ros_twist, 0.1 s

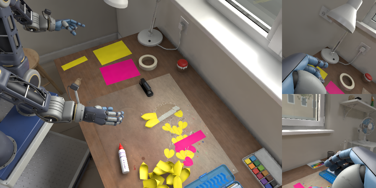R 644 98 1055, 46 67 -58, 89 -35 30, 44, tips 13 14 104, 18 70 106, 3 72 105, -10 71 102. L 287 500 1046, 95 -3 -32, 5 -97 24, 61, tips 13 11 103, 13 -89 104, 5 -37 63, -9 -33 55. Camera 887 -334 1794, -19 58 -79, 95 31 0

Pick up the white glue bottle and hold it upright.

right_twist: {linear: {x: -0.004, y: -0.033, z: -0.124}, angular: {x: -0.53, y: -0.17, z: 0.40}}
right_gripper: {position: 0.046}
right_thumb: {thumb_x: -0.006, thumb_y: -0.103, thumb_z: 0.006}
right_index: {index_x: 0.000, index_y: 0.019, index_z: 0.010}
right_middle: {middle_x: 0.000, middle_y: 0.020, middle_z: 0.010}
right_ring: {ring_x: 0.000, ring_y: 0.000, ring_z: 0.000}
left_twist: {linear: {x: 0.000, y: 0.000, z: 0.000}, angular: {x: 0.00, y: 0.00, z: 0.00}}
left_gripper: {position: 0.061}
left_thumb: {thumb_x: 0.000, thumb_y: 0.000, thumb_z: 0.000}
left_index: {index_x: 0.000, index_y: 0.000, index_z: 0.000}
left_middle: {middle_x: 0.000, middle_y: 0.000, middle_z: 0.000}
left_ring: {ring_x: 0.000, ring_y: 0.000, ring_z: 0.000}
